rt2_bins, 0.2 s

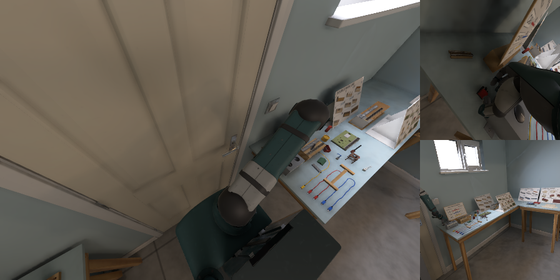R 177 -518 29, -4 5 -100, 24 -97 -5, 19, tips 17 23 107, 17 71 108, 6 44 74. Base. Camera 4 132 858, 53 -34 -78, -54 -84 0

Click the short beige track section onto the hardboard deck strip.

0 128 128 118 128 128 128 203 128 128 128 128 128 128 128 128 128 128 128 128
